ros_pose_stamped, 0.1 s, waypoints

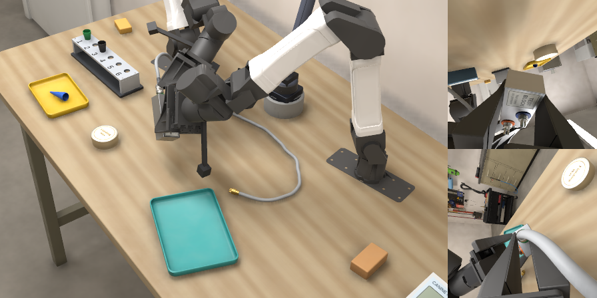R 284 -136 149, 89 21 -40, -21 -59 -78, 16. L 334 -68 79, 2 -87 -50, 87 -23 44, 45. Camera 1099 814 1013, -56 -52 -65, -68 73 1
right_pose: {position: {x: 0.2839, y: -0.1360, z: 0.1488}, orientation: {x: -0.774, y: 0.320, z: -0.444, w: 0.319}}
right_gripper: {position: 0.0164}
left_pose: {position: {x: 0.3336, y: -0.0682, z: 0.0795}, orientation: {x: 0.746, y: 0.439, z: -0.244, w: 0.437}}
left_gripper: {position: 0.0448}

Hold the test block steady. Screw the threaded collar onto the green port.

right_pose: {position: {x: 0.2853, y: -0.1346, z: 0.1488}, orientation: {x: -0.740, y: 0.495, z: -0.347, w: 0.294}}
right_gripper: {position: 0.0137}
left_pose: {position: {x: 0.3336, y: -0.0682, z: 0.0795}, orientation: {x: 0.747, y: 0.438, z: -0.248, w: 0.434}}
left_gripper: {position: 0.0346}
